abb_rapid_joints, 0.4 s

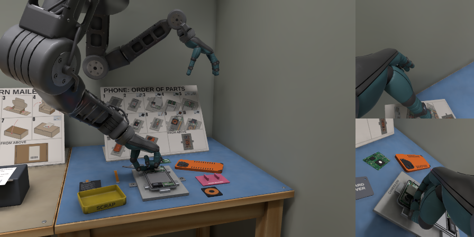R joints -28 10 -59 88 -69 -56 89, 144 29 21, 11 0 -99, 99 1 11, 0, tips 18 35 106, 18 57 108, 6 43 68, -10 41 60. L joints -11 19 -8 139 6 -89 20, 402 220 328, 0 0 -100, -100 0 0, 96, tips 15 12 123, 21 -106 124, 4 -106 125, -13 -107 122. Torso joints 590. Base. Camera -23 -805 368, 30 93 -20, 95 -30 1
T_ROB_R: MoveAbsJ [-28.1,9.6,-58.6,88.4,-68.8,-56.2,88.9], vmax, fine, tool0;
T_ROB_R: g_MoveTo 0.0;
T_ROB_R: Set_thumb [17.6,35.5,106.1];
T_ROB_R: Set_index [18.4,57.1,108.0];
T_ROB_R: Set_middle [6.2,43.5,67.7];
T_ROB_R: Set_ring [-9.9,40.5,60.1];
T_ROB_L: MoveAbsJ [-11.4,19.0,-8.2,139.4,6.2,-88.6,19.6], vmax, fine, tool0;
T_ROB_L: g_MoveTo 96.0;
T_ROB_L: Set_thumb [15.0,12.0,123.1];
T_ROB_L: Set_index [21.1,-105.7,124.2];
T_ROB_L: Set_middle [4.0,-106.2,125.3];
T_ROB_L: Set_ring [-12.6,-106.9,121.5];
Set_torso [589.8];
Set_base [0.0,0.0,0.0];

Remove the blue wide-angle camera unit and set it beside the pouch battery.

T_ROB_R: MoveAbsJ [-28.4,9.8,-58.6,89.1,-68.6,-56.4,88.4], vmax, fine, tool0;
T_ROB_R: Set_thumb [20.0,54.4,93.6];
T_ROB_R: Set_index [23.0,38.2,94.6];
T_ROB_R: Set_middle [6.3,43.5,64.2];
T_ROB_R: Set_ring [-9.9,41.5,56.7];
Set_base [0.1,0.0,0.0];
